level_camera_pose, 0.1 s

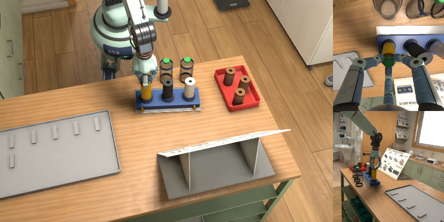R -70 1123 915, -1 100 0, 89 1 -46, 23, tips 0 -19 147, 17 10 147, -18 11 146. Base. Camera 1276, 1 83 56, 100 -1 0
R483781479499600500589501454023t500500500i500500500m500500500 B500500500

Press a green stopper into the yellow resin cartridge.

R483781479499600500589501454009t500501500i499500500m501500500
